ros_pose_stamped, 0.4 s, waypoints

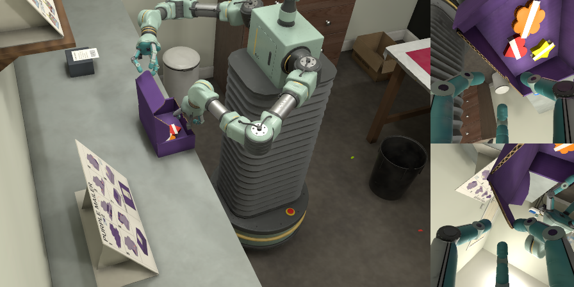R 563 -80 1142, 34 89 -31, -93 37 4, 38, tips 0 -27 147, 24 14 146, -23 13 147. L 440 34 968, -1 -50 -87, 100 -2 0, 61, tips 0 39 146, 33 -19 147, -33 -19 146. Base. Camera 994 1342 2269, -32 -62 -72, -91 41 6
right_pose: {position: {x: 0.5629, y: -0.0801, z: 1.1422}, orientation: {x: -0.445, y: 0.678, z: 0.341, w: 0.476}}
right_gripper: {position: 0.0382}
right_thumb: {thumb_x: 0.0000, thumb_y: -0.0271, thumb_z: 0.1466}
right_index: {index_x: 0.0239, index_y: 0.0138, index_z: 0.1464}
right_middle: {middle_x: -0.0230, middle_y: 0.0135, middle_z: 0.1470}
left_pose: {position: {x: 0.4403, y: 0.0342, z: 0.9676}, orientation: {x: 0.691, y: 0.674, z: -0.185, w: 0.182}}
left_gripper: {position: 0.0611}
left_thumb: {thumb_x: 0.0000, thumb_y: 0.0389, thumb_z: 0.1463}
left_index: {index_x: 0.0333, index_y: -0.0190, index_z: 0.1466}
left_middle: {middle_x: -0.0333, middle_y: -0.0191, middle_z: 0.1463}
base: {forward: 0.0000, left: 0.0000, turn_left: 0.000}

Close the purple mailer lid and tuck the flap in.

right_pose: {position: {x: 0.5628, y: -0.1002, z: 1.1524}, orientation: {x: -0.445, y: 0.678, z: 0.341, w: 0.476}}
right_gripper: {position: 0.0473}
right_thumb: {thumb_x: 0.0000, thumb_y: -0.0351, thumb_z: 0.1466}
right_index: {index_x: 0.0309, index_y: 0.0178, index_z: 0.1464}
right_middle: {middle_x: -0.0310, middle_y: 0.0175, middle_z: 0.1470}
left_pose: {position: {x: 0.4432, y: 0.0506, z: 0.9821}, orientation: {x: 0.691, y: 0.675, z: -0.185, w: 0.182}}
left_gripper: {position: 0.0716}
left_thumb: {thumb_x: 0.0000, thumb_y: 0.0479, thumb_z: 0.1463}
left_index: {index_x: 0.0413, index_y: -0.0240, index_z: 0.1466}
left_middle: {middle_x: -0.0413, middle_y: -0.0241, middle_z: 0.1463}
base: {forward: 0.0001, left: 0.0001, turn_left: 0.000}
